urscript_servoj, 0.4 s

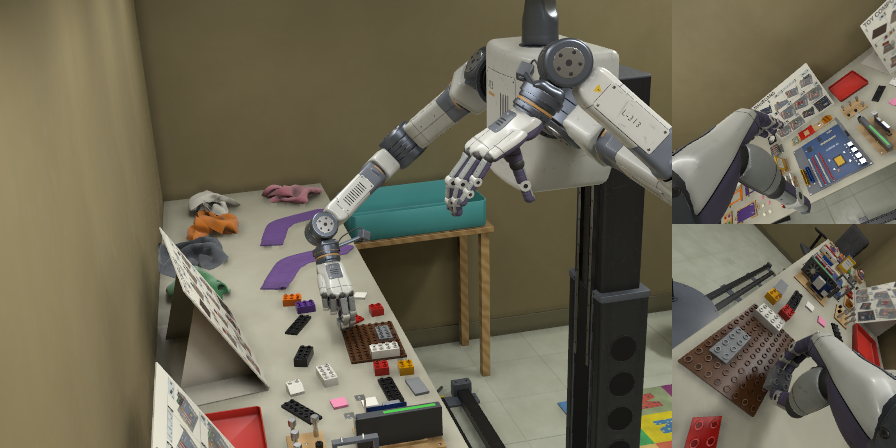R joints 36 44 -68 78 97 -53 -83, 447 -201 52, 1 0 -100, -10 99 -1, 26, tips 15 28 124, 24 68 125, 7 69 125, -10 41 58, -21 41 53. L joints -45 66 90 131 92 -98 18, 310 450 537, 0 0 -100, -100 0 0, 96, tips 15 12 123, 21 -106 124, 4 -106 125, -13 -107 122, -28 -104 102. Torso joints 855. Base. Camera 715 1605 948, -14 -93 -34, -98 17 -7
servoj([0.6273, 0.7717, -1.1934, 1.3650, 1.6928, -0.9301, -1.4563]) # right
rq_move(187) # right
set_thumb([0.015, 0.028, 0.124]) # right
set_index([0.024, 0.068, 0.125]) # right
set_middle([0.007, 0.069, 0.125]) # right
set_ring([-0.010, 0.041, 0.058]) # right
set_little([-0.021, 0.041, 0.053]) # right
servoj([-0.7780, 1.1573, 1.5661, 2.2944, 1.6131, -1.7065, 0.3130]) # left
rq_move(0) # left
set_thumb([0.015, 0.012, 0.123]) # left
set_index([0.021, -0.106, 0.124]) # left
set_middle([0.004, -0.106, 0.125]) # left
set_ring([-0.013, -0.107, 0.122]) # left
set_little([-0.028, -0.104, 0.102]) # left
set_torso([0.855])
set_base([0.000, 0.000, 0.0000])

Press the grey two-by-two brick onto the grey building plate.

servoj([0.5160, 0.9138, -1.2579, 1.6597, 1.5453, -0.7147, -1.1802]) # right
rq_move(226) # right
set_thumb([0.019, 0.058, 0.112]) # right
set_index([0.022, 0.054, 0.120]) # right
set_middle([0.006, 0.054, 0.119]) # right
set_ring([-0.011, 0.042, 0.056]) # right
set_little([-0.021, 0.042, 0.051]) # right
servoj([-0.7787, 1.1561, 1.5647, 2.2957, 1.6115, -1.7053, 0.3125]) # left
set_base([0.000, 0.000, 0.0001])
